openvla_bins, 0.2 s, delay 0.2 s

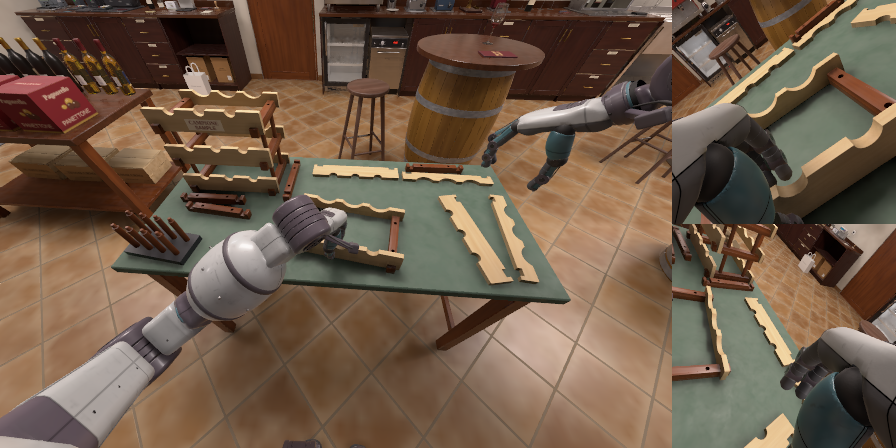R 400 -122 516, 0 64 77, -57 -63 52, 84, tips 21 5 153, 30 110 155, 6 110 154. L -5 61 649, 1 64 77, -29 74 -61, 39, tips 21 -28 153, 30 -88 155, 6 -88 154. Base. Head 5 50. Camera 592, 0 -64 -77

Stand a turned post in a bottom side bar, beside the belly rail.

128 128 128 128 128 128 182 128 128 128 128 128 128 128 128 128 108 108 118 128 134 135 85 128 128 128 128 128 128 128 128 128 128 128 128 128 128
